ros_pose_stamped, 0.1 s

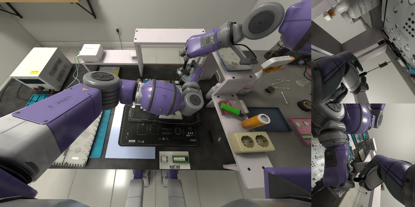R 537 -139 203, 59 7 -81, -13 99 0, 5, tips 14 37 123, 24 55 125, 5 58 125, -11 43 56. L 550 -134 142, 90 43 -11, -44 89 -9, 8, tips 17 -30 106, 18 -64 108, 6 -43 74, -10 -40 66. Base. Head 0 63. Camera 164 0 502, 46 0 -89, 0 -100 0
right_pose: {position: {x: 0.5374, y: -0.1388, z: 0.2029}, orientation: {x: -0.061, y: 0.949, z: 0.018, w: 0.310}}
right_gripper: {position: 0.0047}
right_thumb: {thumb_x: 0.0141, thumb_y: 0.0369, thumb_z: 0.1232}
right_index: {index_x: 0.0238, index_y: 0.0549, index_z: 0.1255}
right_middle: {middle_x: 0.0047, middle_y: 0.0584, middle_z: 0.1251}
right_ring: {ring_x: -0.0105, ring_y: 0.0427, ring_z: 0.0559}
left_pose: {position: {x: 0.5495, y: -0.1343, z: 0.1417}, orientation: {x: -0.198, y: 0.718, z: 0.120, w: 0.656}}
left_gripper: {position: 0.0085}
left_thumb: {thumb_x: 0.0171, thumb_y: -0.0304, thumb_z: 0.1063}
left_index: {index_x: 0.0179, index_y: -0.0642, index_z: 0.1079}
left_middle: {middle_x: 0.0061, middle_y: -0.0434, middle_z: 0.0739}
left_ring: {ring_x: -0.0101, ring_y: -0.0405, ring_z: 0.0657}
base: {forward: 0.0000, left: 0.0000, turn_left: 0.000}
head: {pan: -0.001, tilt: 1.099}

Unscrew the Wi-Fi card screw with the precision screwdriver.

right_pose: {position: {x: 0.5380, y: -0.1414, z: 0.1988}, orientation: {x: -0.137, y: 0.942, z: 0.038, w: 0.303}}
right_gripper: {position: 0.0000}
right_thumb: {thumb_x: 0.0169, thumb_y: 0.0557, thumb_z: 0.1157}
right_index: {index_x: 0.0215, index_y: 0.0452, index_z: 0.1217}
right_middle: {middle_x: 0.0050, middle_y: 0.0465, middle_z: 0.1191}
right_ring: {ring_x: -0.0105, ring_y: 0.0427, ring_z: 0.0558}
left_pose: {position: {x: 0.5498, y: -0.1346, z: 0.1413}, orientation: {x: -0.198, y: 0.718, z: 0.121, w: 0.656}}
left_gripper: {position: 0.0087}
left_thumb: {thumb_x: 0.0170, thumb_y: -0.0306, thumb_z: 0.1063}
left_index: {index_x: 0.0175, index_y: -0.0643, index_z: 0.1077}
left_middle: {middle_x: 0.0060, middle_y: -0.0436, middle_z: 0.0741}
left_ring: {ring_x: -0.0101, ring_y: -0.0405, ring_z: 0.0658}
head: {pan: -0.002, tilt: 1.097}
